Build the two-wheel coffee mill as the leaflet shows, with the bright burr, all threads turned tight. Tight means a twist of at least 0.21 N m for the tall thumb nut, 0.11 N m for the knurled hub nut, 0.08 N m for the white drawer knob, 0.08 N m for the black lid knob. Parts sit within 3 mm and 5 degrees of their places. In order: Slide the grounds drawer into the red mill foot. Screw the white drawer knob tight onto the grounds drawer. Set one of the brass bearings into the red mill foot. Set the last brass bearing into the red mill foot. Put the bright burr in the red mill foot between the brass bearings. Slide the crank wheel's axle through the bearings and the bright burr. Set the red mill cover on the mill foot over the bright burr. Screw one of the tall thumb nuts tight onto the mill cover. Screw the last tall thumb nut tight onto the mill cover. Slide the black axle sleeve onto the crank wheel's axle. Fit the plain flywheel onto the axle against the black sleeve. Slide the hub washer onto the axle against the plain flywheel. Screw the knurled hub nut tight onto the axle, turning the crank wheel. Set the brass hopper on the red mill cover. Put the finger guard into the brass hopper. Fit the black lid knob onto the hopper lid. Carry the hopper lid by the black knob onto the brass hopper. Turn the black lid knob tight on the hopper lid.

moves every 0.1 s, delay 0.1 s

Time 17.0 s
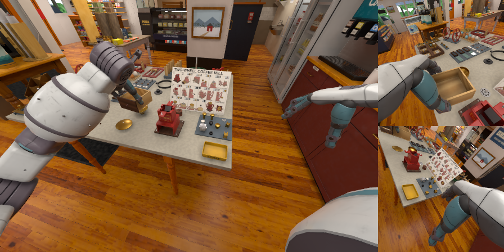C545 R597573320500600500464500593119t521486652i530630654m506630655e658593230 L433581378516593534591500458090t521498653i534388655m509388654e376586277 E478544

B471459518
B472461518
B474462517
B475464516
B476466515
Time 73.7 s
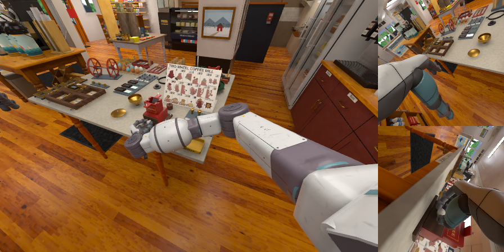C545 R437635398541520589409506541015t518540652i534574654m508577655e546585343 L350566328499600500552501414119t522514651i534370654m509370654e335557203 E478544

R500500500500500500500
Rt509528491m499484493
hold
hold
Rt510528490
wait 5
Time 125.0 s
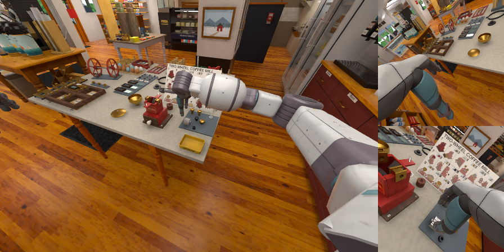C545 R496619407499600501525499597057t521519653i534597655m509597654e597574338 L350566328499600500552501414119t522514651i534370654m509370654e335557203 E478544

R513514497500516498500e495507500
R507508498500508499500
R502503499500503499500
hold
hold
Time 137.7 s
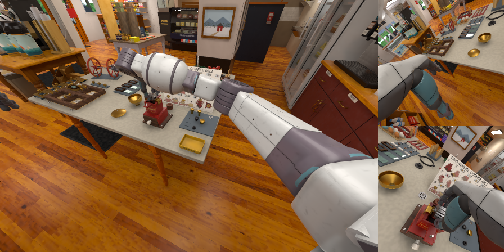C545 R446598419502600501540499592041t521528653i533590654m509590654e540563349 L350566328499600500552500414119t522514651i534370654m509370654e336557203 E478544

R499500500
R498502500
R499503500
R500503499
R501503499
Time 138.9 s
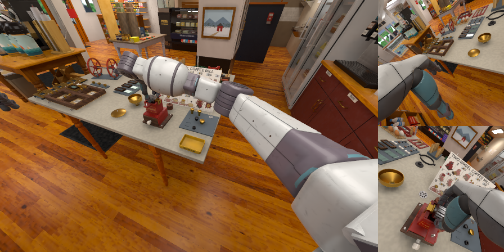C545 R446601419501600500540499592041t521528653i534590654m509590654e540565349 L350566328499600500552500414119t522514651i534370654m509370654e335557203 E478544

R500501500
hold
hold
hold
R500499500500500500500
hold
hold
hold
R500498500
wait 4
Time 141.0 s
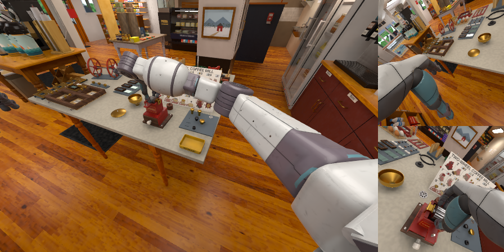C545 R446601419501600500540499592044t521527653i534591654m509592654e540565349 L350566328499600500552501414119t522514651i534370654m509370654e335557203 E478544

Rt501490500i500508500
Rt501493500m500502500
Ri500503500
Rt500500501i500500501
Rt500504500i500499500m500499500
Rt500512500i500496500m500496500
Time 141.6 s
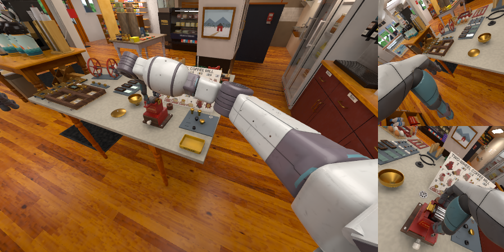C545 R446601419501600500540499592060t521517653i534599655m509596654e540565349 L350566328499600500552501414119t522514651i534370654m509370654e335557203 E478544

Rt501519498i499492499m500492499
Rt501521497i499490499m500491498
Rt500495500i500500501m500504500
Rt500488501i501504501m500507501
R501502501t500486501i501506501m500507501
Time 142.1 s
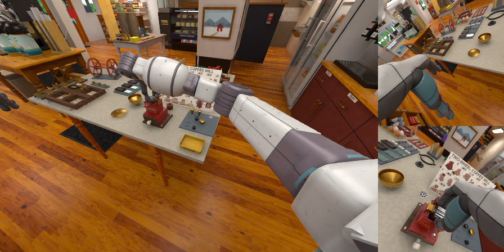C545 R446601419501600500540499592049t522524653i533592655m509594654e540565349 L350566328499600500552501414119t522514651i534370654m509370654e335557203 E478544

Rt500494501i501505501m500502501
Rt500499500i501504500
Rt500502500i501504500m500499500
hold
Rt500502500i500502500
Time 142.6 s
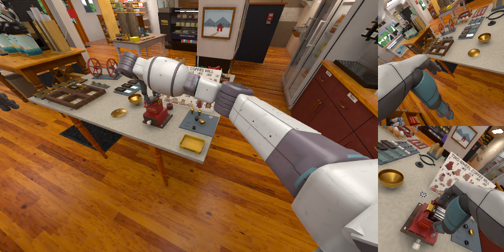C545 R446601419501600501540499592058t522518653i534597655m509596655e541565349 L350566328499600500552501414119t522514651i534370654m509370654e335557203 E478544

Rt500503500
Ri499500500m500499500
hold
Ri499499500
hold
Rt499502500i500498500
hold
Ri500498500
Ri500498500
Rt500502500i500498500
Ri500498500
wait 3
Ri500498499
hold
Rt500501500
Ri500501500m500501500
Ri500502501
hold
Rt500500499
hold
hold
Rt500499500
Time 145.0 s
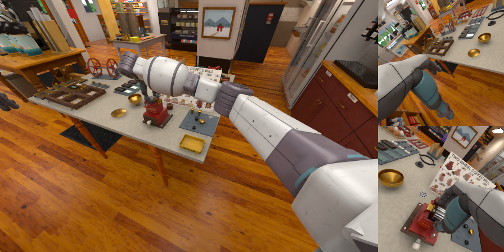C545 R446601419501600501540499592054t521521653i534595655m509596654e540565349 L350566328499600500552501414119t522514651i534370654m509370654e335557203 E478544

Rt500499501i500501500 Lt500498501i500502501
R500499500 L496501500500502500500t500490502i500506501m500504500
R500494500 L490503499500506500500t500486502i500509501m500507500
R500484501 L477506496500514500500t500485501i500510500m500510500
R500472500 L463509492500522500500t500489500m500511500
R508466498500498500500 L451512489500528500500t500490500i500506499m500511500
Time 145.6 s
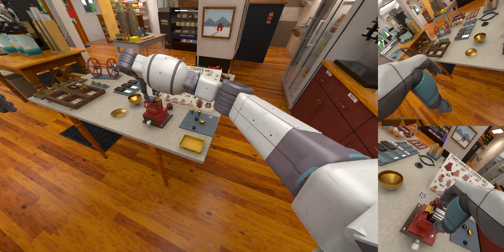C545 R446596419501600500540499592055t521520653i534596655m509596654e540563349 L342568327499600499536500407095t522497654i533383655m509380654e335556197 E478544

R521467496500496500500e525485505 L445514488501531500500t500490500i500507500m500511500
R541474496500493500500e547490505 L443515489501533500500t500489500i500510500m500511500
R557481495500491500500e564495502 L444515489500533500500t500489500i500511500m500511500
R567484493499489500500e573499498 L445514490500533500500t500491500i500510500m500511500
R568484492499489500500e575498494 L445515490499533500500t500492500i500510500m500511500
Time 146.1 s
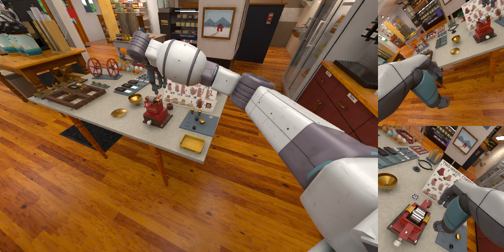C545 R467583416501600501529498596055t521520653i534596655m509596654e564559350 L315575322500600500481500402064t522482654i533397655m509397654e335557195 E478544

R567485491499489500500e574499489 L448514490499531501500t500492500i500510500m500511500
R566485491499488500500e572496485 L456513492499527501500t500493500i500511500m500511500
R567484492499488500500e572494480 L468508494499520501500t500499500i500502500m500502500
R569484492499489500500e569493477 L480506496499513501500t501487497i500507498m500507498
R569484492499489500500e567492473 L490502498499507502500t499500500i500503500m500502500
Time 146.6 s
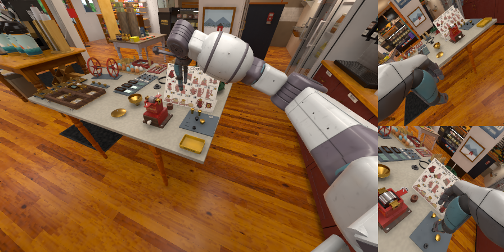C545 R496576411501600502511498599055t521520653i534596655m509596654e593557344 L296580319501600500444501417046t522474654i533408655m509408654e337558210 E478544

R569484491499489500500e565491469 Lt500497500i500503500m500502500
R567483491499489500500e563491465 Lt501489498i500507499m499506499
R567484491499489500500e560490462 Lt500501500i501500500m500500501
R562485492499489500500e554488462 L500501500i500499500
R555487493499491500500 Li500497501
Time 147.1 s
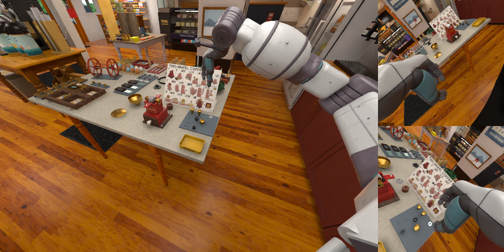C545 R529568406501600501492499600055t521520653i534596655m509596654e624553328 L294580319500600500441500419032t522466652i534414654m509414654e337558214 E478544

R541490495499493500500 Lm500499500
R527493497499495500500 Lt500502500
R514497499
hold
hold
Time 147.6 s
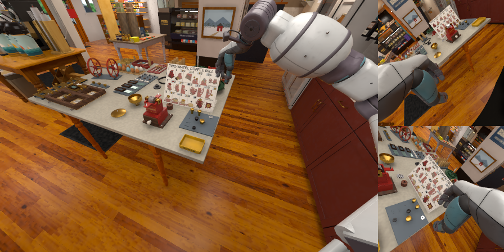C545 R545564404500600500482500598055t521520653i534596655m509596654e639549315 L294580319499600500441499419040t521472653i534412655m509412655e337558214 E478544

hold
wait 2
B501502499
B504504497
B507508495
B510511493
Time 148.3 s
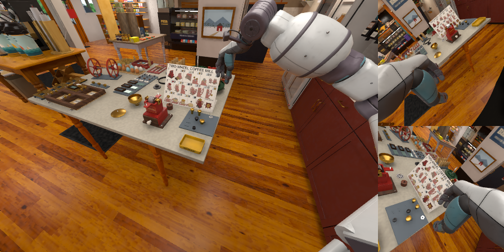C545 R545564404500600500482500598055t521520653i534596655m509596654e638549316 L294580319499600500441499419040t521472653i534412655m509412655e336558215 E478544

B512514491
B515517489
B517519487
B520522485
B522525483
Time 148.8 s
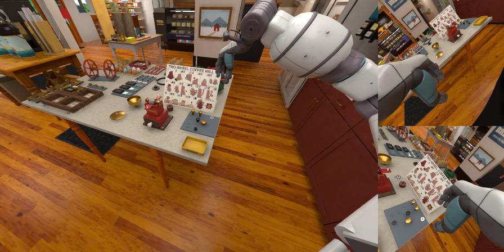C545 R545564404500600500482500598055t521520653i534596655m509596654e639549315 L294580319499600500441499419040t521472653i534412655m509412655e337558214 E478544

B525528482
B527530480
R499500500 B529532479
B530534477
B532535476
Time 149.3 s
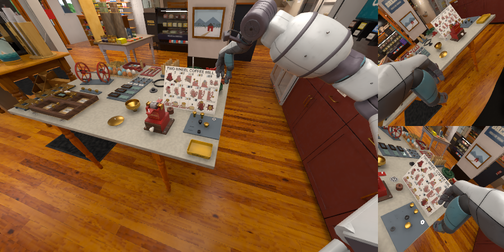C545 R545564404500600500482500598055t521520653i534596655m509596654e639549315 L294580319499600500441499419040t521472653i534412655m509412655e337558214 E478544

B533537475
B535538474
B536540473
B537541472
B538542472
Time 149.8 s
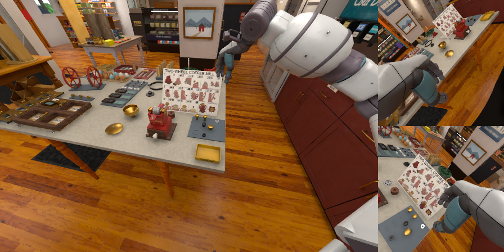C545 R545564404500600500482500598055t521520653i534596655m509596654e639549315 L294580319499600500441499419040t521472653i534412655m509412655e337558214 E478544

B539542472
B539542472
B538542471
B538542471
B538542472
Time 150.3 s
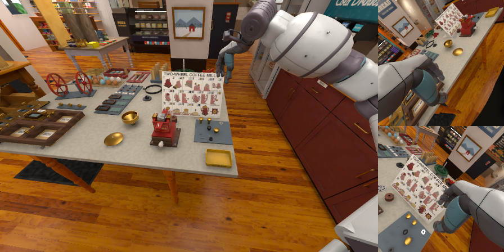C545 R545564403501600500482500598055t521520653i534596655m509596654e639549315 L294581319499600499441499419040t521472653i534412655m509412655e337558214 E478544

B538541472
B537540473
B536539473
B534538475
B533537475
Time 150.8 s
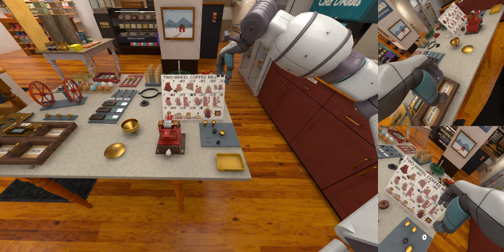C545 R545564403501600500482500598055t521520653i534596655m509596654e639549315 L294581319500600499441499419040t521472653i534412655m509412655e337558214 E478544

B532535476
B530534477
B528531479
B526529481
B524526483
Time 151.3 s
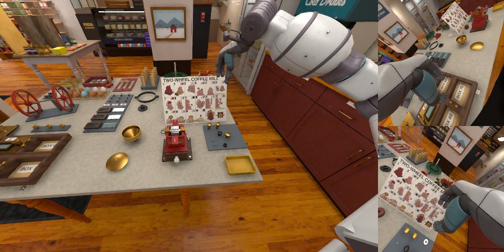C545 R545564403501600500482500598055t521520653i534596655m509596654e638549315 L294581319500600499441499419040t521472653i534412655m509412655e336558215 E478544

B521524484
B519522485
B517519487
B514516490
B511513492
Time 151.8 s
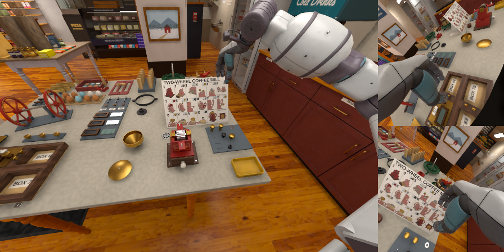C545 R545564404501600500482500598055t521520653i534596655m509596654e639549315 L294581319500600499441499419040t521472653i534412655m509412655e336558215 E478544

B508510494
B506507495
hold
B501501499
B501502499
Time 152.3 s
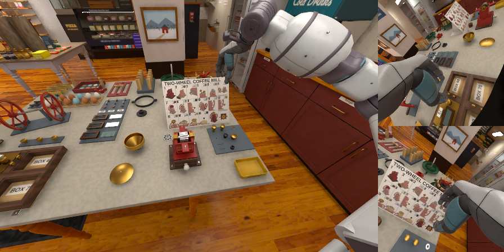C545 R545564404501600500482500598055t521520653i534596655m509596654e639549315 L294581319500600499441499419040t521472653i534412655m509412655e337558214 E478544

B501505498
B502508496
B502510495
B503513494
B503515493
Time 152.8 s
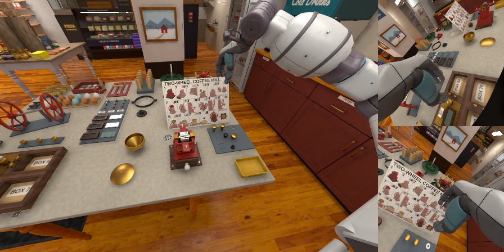C545 R545564404500600500482500598055t521520653i534596655m509596654e639549315 L294580319499600500441499419040t521472653i534412655m509412655e337558214 E478544

B504517491
B505519490
B505522489
B505524488
B506527487
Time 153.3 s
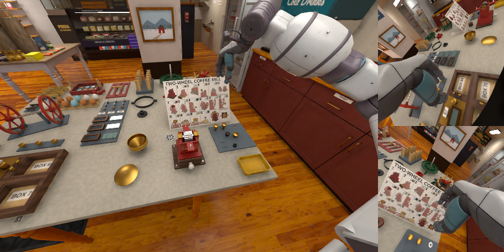C545 R545564403500600500482500598055t521520653i534596655m509596654e638549314 L294580319499600499441499419040t521472653i534412655m509412655e335558214 E478544

B507528486
B507530485
B507532484
B508534483
B508535483
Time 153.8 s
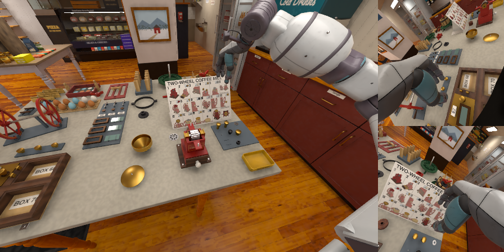C545 R545564403500600500482500598055t521520653i534596655m509596654e638549314 L294580319499600499441499419040t521472653i534412655m509412655e335558214 E478544

B508536482
B509538481
B510540480
B510541480
B509541480
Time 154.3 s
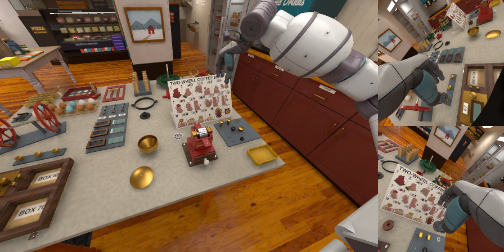C545 R545564404500600500482500598055t521520653i534596655m509596654e639549315 L294580319499600500441499419040t521472653i534412655m509412655e337558214 E478544

B510542479
B510543479
B510543478
B510543478
B511544478
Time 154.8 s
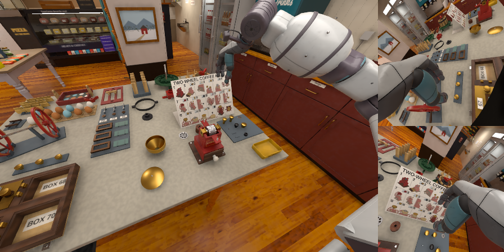C545 R545564404500600500482500598055t521520653i534596655m509596654e639549315 L294580319499600499441499419040t521472653i534412655m509412655e337558214 E478544

B511544479
B510544478
B510543478
B510543478
B510543479
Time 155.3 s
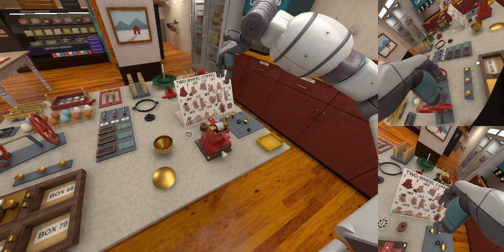C545 R545564404501600500482500598055t521520653i534596655m509596654e639549315 L294581319500600499441499419040t521472653i534412655m509412655e337558214 E478544

B510542479
B510541480
B510540480
B509540481
B509538481
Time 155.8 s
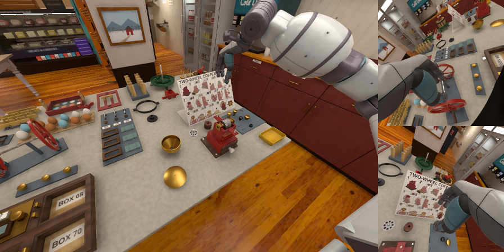C545 R545564404501600500482500598055t521520653i534596655m509596654e638549314 L294581319500600499441499419040t521472653i534412655m509412655e335558215 E478544

B508537482
B508535482
B508534483
B508532484
B507530485
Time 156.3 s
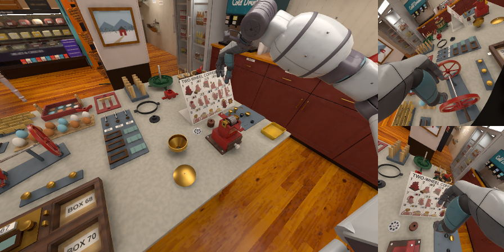C545 R545564404501600500482500598055t521520653i534596655m509596654e638549314 L294580319499600499441499419040t521472653i534412655m509412655e335558215 E478544

B506528486
B506526487
B505524488
B505522489
B504520490
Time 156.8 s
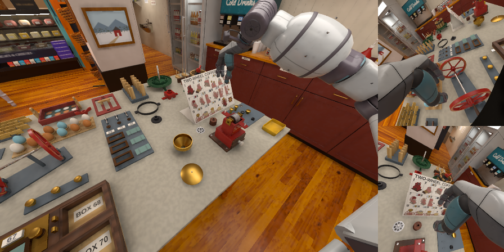C545 R545564404501600500482500598055t521520653i534596655m509596654e638549314 L294581319500600499441499419040t521472653i534412655m509412655e336558214 E478544

B504517492
B503515493
B503512494
B502510495
B502507496
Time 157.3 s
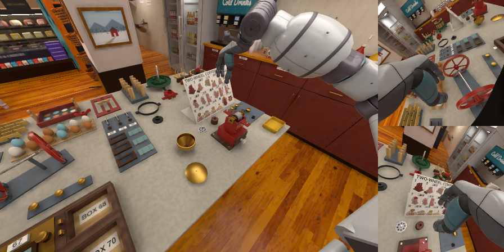C545 R545564404501600500482500598055t521520653i534596655m509596654e639549315 L294581319500600499441499419040t521472653i534412655m509412655e337558214 E478544

B501505498
hold
hold
hold
hold
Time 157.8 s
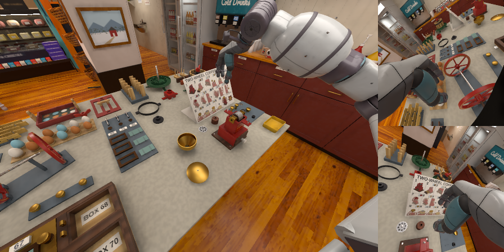C545 R545564404501600500482500598055t521520653i534596655m509596654e639549315 L294581319500600499441499419040t521472653i534412655m509412655e337558214 E478544

hold
hold
E501500
E514496
E540489
E570480
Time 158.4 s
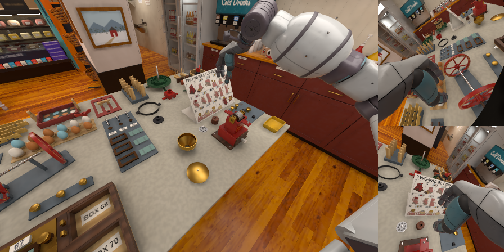C544 R549564402501600500484500599055t521520653i534596655m509596654e641549312 L296581323499600500439499421040t521472653i534412655m509412655e337558217 E479544

E588475
E584477
E559484
hold
hold
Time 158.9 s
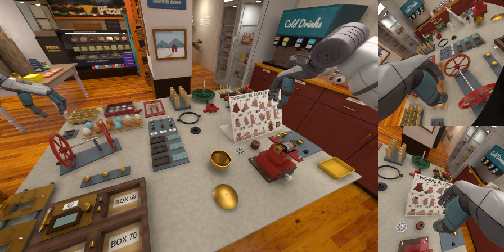C538 R609567371501600500521500598055t521520653i534596655m509596654e662551254 L344583388499600500415499448040t521472653i534412655m509412655e344560275 E500538

hold
hold
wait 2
L501502493
L503505484
L505509469500499500500
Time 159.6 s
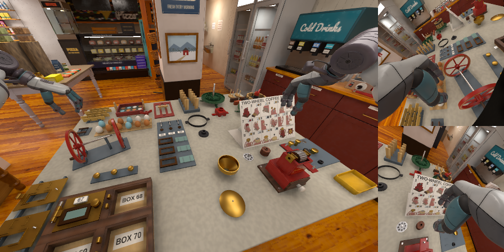C538 R613567368501600500524500597055t521520653i534596655m509596654e662551249 L349584391499600500413499450040t521472653i534412655m509412655e343561276 E502537

L507512458500498499500
L507513452500498499500
L507512455
L506509467500499499500
L505507480
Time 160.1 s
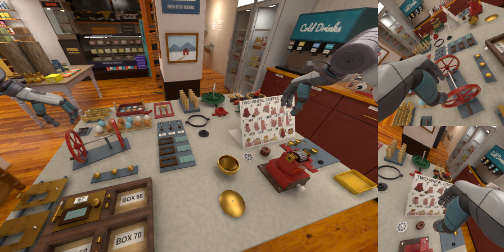C538 R613567368500600500524500597055t521520653i534596655m509596654e663552250 L352590371499600500414499448040t521472653i534412655m509412655e332560251 E502537

L503504492
L500502498499500499500
hold
L500500500
hold
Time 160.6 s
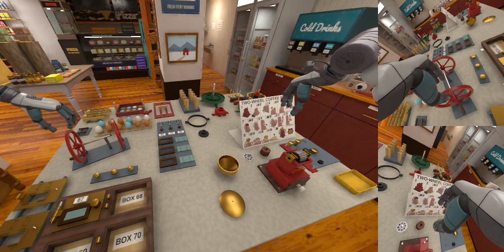C538 R613567368501600500524500597055t521520653i534596655m509596654e662551249 L353591367500600500415500448040t521472653i534412655m509412655e330558248 E502537

L498503501
L493509503500501500500
L492516504e501502503
L494520503
L497521502
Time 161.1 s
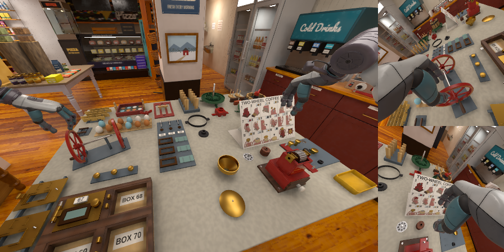C538 R613567368501600500524500597055t521520653i534596655m509596654e662551249 L351595368500600499414500449040t521472653i534412655m509412655e331559249 E502537

L499519500
L500515499t500497500i500504500m500504500
L500510500t500496500i500505500m500505500
L500506501t500496500i500505500m500505500
Lt500496500i500505500m500505500
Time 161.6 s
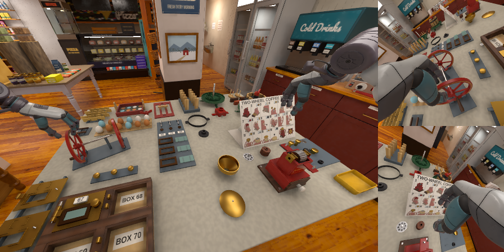C538 R613567368501600500524500597055t521520653i534596655m509596654e662551249 L350603368500600499414500448035t522470653i534415655m509415655e331561248 E502537

Li500505500m500505500
Lt500497500i500505500m500505500
Lt500497500i500505500m500505500
Lt500497500i500505500m500505500
Lt500496500i500506500m500505500
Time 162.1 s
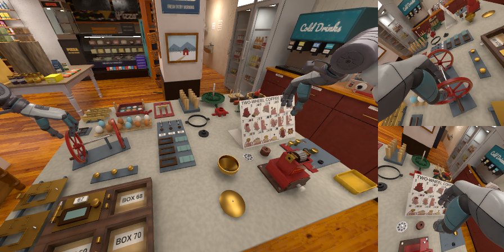C538 R613567368501600500524500597055t521520653i534596655m509596654e662551249 L350603369500600499414500448023t522466653i534422655m509422655e331561249 E502537

Lt500496500i500506500m500505500
Lt500496501i500506500m500506500
Lt499496500i500500499m500506499
L499500499t499495500m500506500
Lt500498499i500502499m500501499
